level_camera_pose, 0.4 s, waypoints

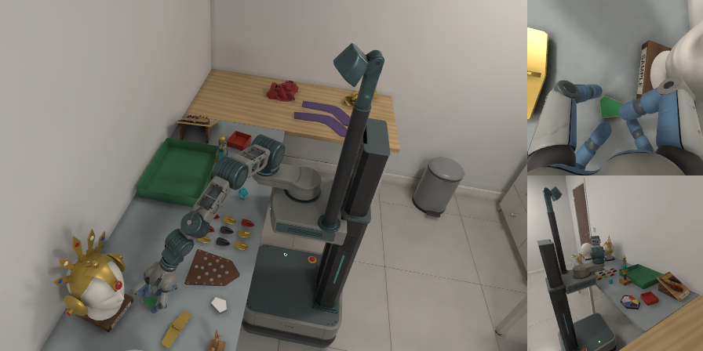R -295 1239 723, -40 88 -26, -54 0 84, 67, tips 0 -43 158, 21 0 125, 0 43 158, -21 0 125. Base. Camera 2034, 5 66 75, 100 -8 0
R426810431460588474446500584067t500500500i500500500m500500500r500500500 B500500500

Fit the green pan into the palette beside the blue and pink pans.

R426814430460588474446500584066
